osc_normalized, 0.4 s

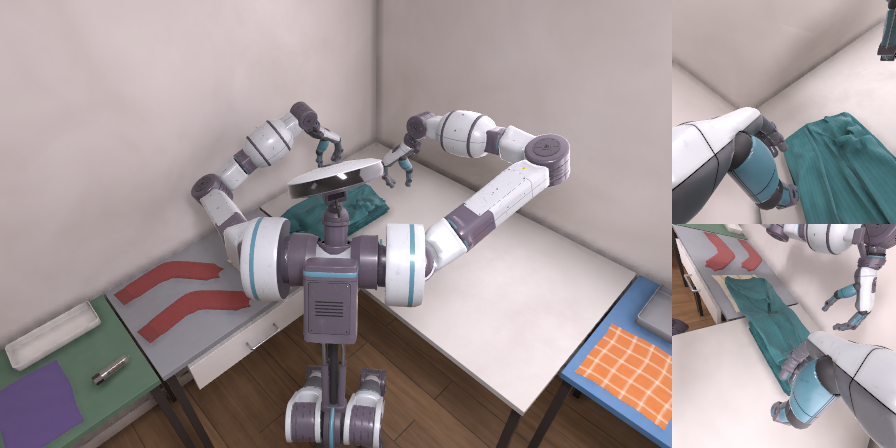R 625 -187 243, -5 -22 -98, 24 94 -22, 40, tips 22 27 154, 29 88 155, 6 89 154. L 783 104 229, -9 9 -99, -73 67 13, 60, tips 21 -18 153, 29 -98 154, 6 -98 154. Base. Camera -788 -133 1292, 74 10 -66, 9 -99 -5

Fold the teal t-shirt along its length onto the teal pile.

[0.099, 0.017, -0.006, 0.020, -0.011, 0.102, 0.39, 0.001, 0.017, 0.001, 0.002, -0.011, 0.001, 0.000, -0.006, -0.004, 0.054, -0.033, -0.017, 0.000, 0.000, 0.000, 0.28, 0.000, -0.057, 0.000, 0.000, 0.041, 0.000, 0.000, 0.041, 0.000, 0.000, 0.000, 0.000]
